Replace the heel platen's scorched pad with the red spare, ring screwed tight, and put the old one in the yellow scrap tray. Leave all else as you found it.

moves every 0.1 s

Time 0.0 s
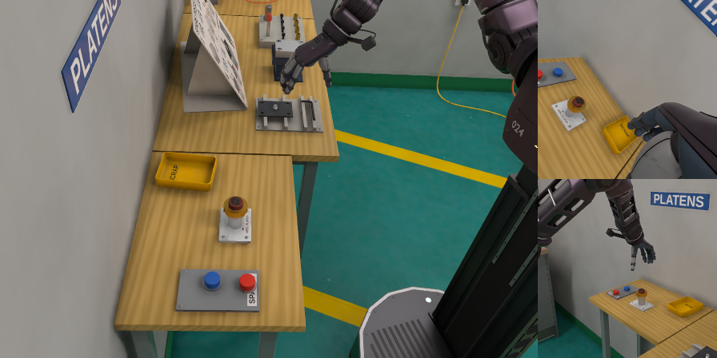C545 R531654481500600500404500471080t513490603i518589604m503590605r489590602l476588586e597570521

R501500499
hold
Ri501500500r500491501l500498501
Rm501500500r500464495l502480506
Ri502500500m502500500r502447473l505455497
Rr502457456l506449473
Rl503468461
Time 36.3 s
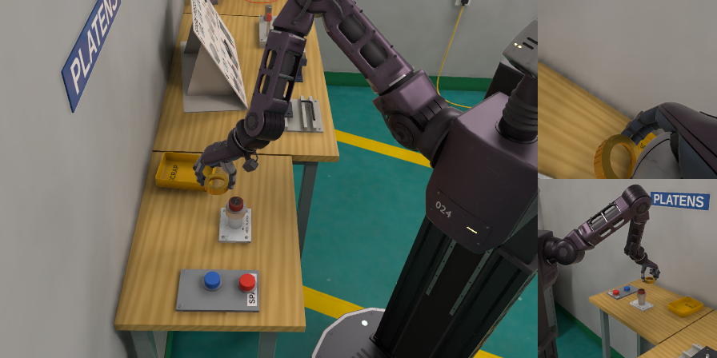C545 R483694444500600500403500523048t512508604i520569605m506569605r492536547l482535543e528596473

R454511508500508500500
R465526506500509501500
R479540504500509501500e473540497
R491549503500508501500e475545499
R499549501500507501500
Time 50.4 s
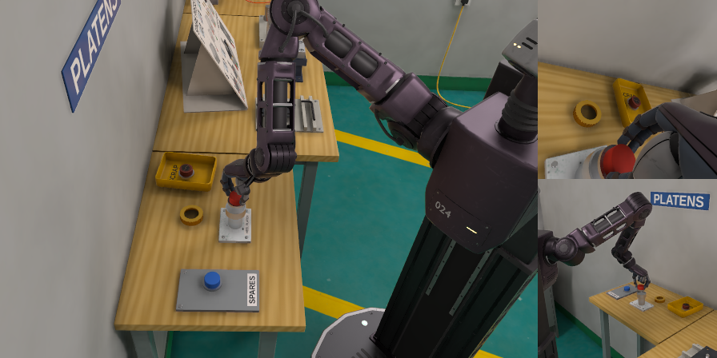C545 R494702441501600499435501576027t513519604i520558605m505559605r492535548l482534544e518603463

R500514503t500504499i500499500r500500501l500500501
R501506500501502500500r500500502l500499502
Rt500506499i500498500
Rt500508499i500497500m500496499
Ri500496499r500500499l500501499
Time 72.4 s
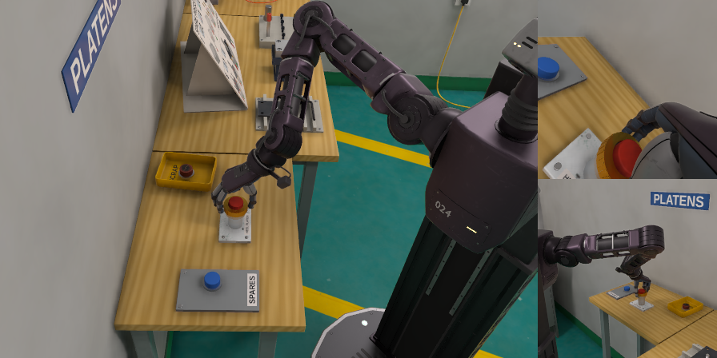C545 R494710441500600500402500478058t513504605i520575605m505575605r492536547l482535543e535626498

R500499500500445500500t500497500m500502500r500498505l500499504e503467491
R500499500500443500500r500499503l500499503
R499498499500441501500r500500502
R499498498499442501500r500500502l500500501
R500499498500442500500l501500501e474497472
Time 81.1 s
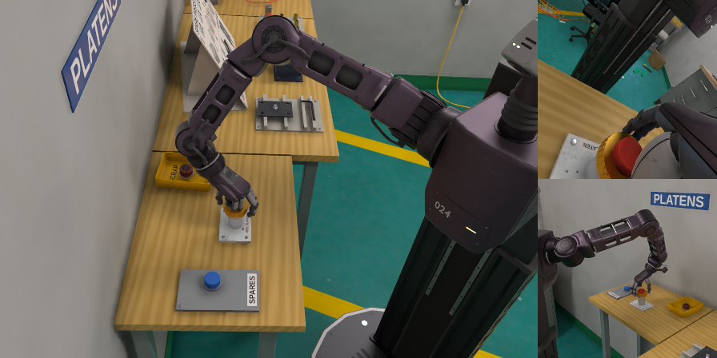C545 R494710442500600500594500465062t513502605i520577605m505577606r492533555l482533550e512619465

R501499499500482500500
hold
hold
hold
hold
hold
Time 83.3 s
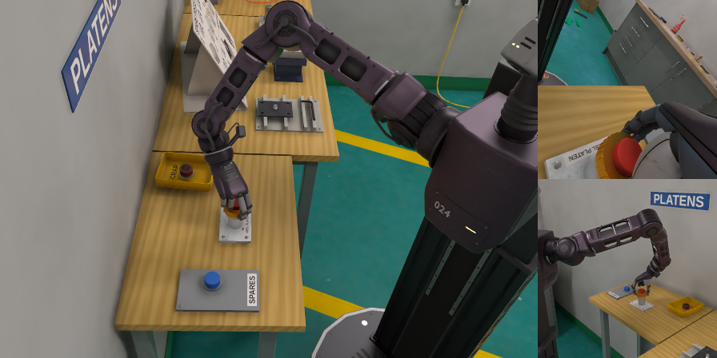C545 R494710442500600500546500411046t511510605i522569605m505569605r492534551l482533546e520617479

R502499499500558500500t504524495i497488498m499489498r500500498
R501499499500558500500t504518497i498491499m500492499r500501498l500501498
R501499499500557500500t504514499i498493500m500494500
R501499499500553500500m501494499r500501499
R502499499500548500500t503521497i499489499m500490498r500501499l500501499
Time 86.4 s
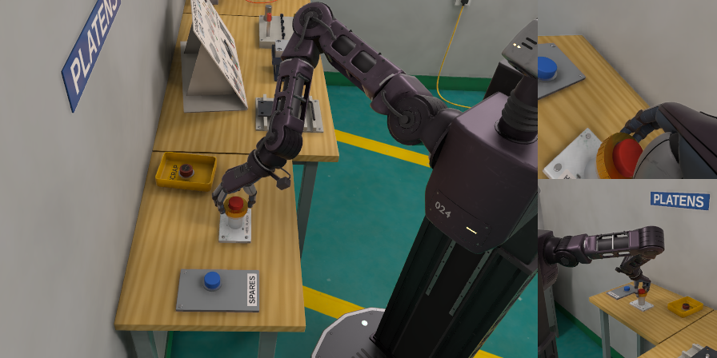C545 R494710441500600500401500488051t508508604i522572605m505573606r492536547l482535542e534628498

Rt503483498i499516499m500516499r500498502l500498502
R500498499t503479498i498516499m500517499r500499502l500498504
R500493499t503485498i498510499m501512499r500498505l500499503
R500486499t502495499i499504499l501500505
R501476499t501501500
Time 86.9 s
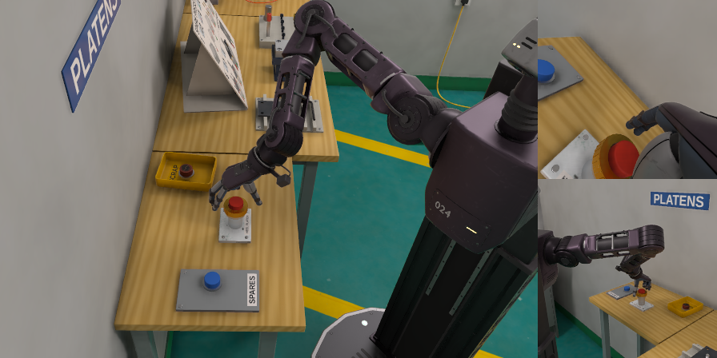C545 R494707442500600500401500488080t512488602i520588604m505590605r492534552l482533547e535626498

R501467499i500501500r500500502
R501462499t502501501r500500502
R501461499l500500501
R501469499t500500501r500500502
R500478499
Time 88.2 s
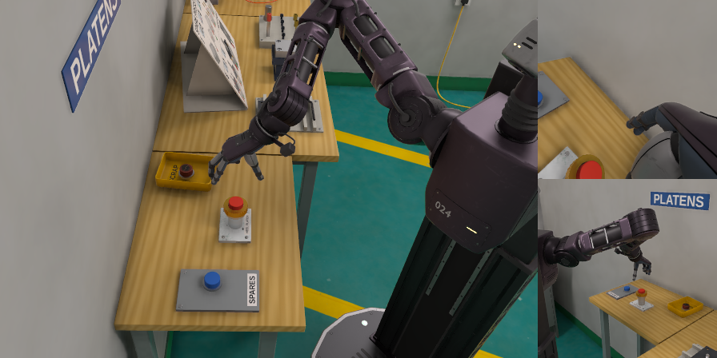C545 R494688442500600500401500488080t513489603i520589604m506590605r492534555l482533550e544612499

hold
hold
R501500499
hold
hold
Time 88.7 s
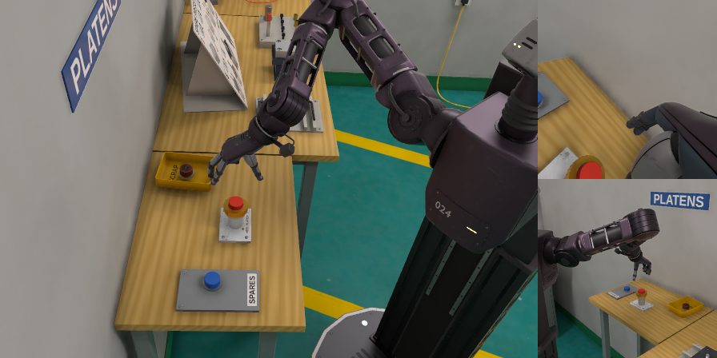C545 R494688441500600500401500488080t513489603i520589604m506590605r492534555l482533550e543612499

hold
hold
hold
hold
hold
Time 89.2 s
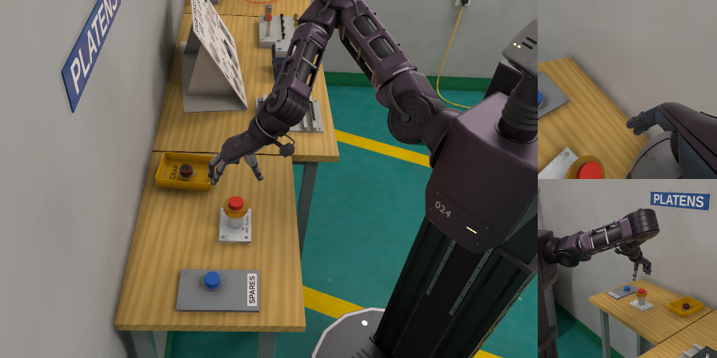C545 R494688441500600500401500488080t513489603i520589604m506590605r492534555l482533550e543612499

done
